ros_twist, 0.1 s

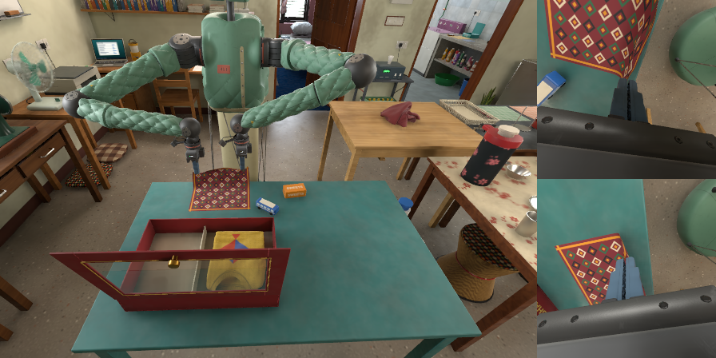R 552 -165 94, 11 0 -99, -99 -2 -11, 2. L 540 47 106, 10 1 -99, -99 -3 -10, 2. Base. Camera 1501 96 813, -77 6 -63, 5 100 3

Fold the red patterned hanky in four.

right_twist: {linear: {x: 0.064, y: 0.001, z: 0.013}, angular: {x: -0.05, y: 0.29, z: -0.02}}
right_gripper: {position: 0.002}
left_twist: {linear: {x: 0.075, y: -0.006, z: 0.008}, angular: {x: 0.01, y: 0.26, z: 0.01}}
left_gripper: {position: 0.000}
cmd_vel: {linear: {x: 0.000, y: 0.000}, angular: {z: 0.00}}
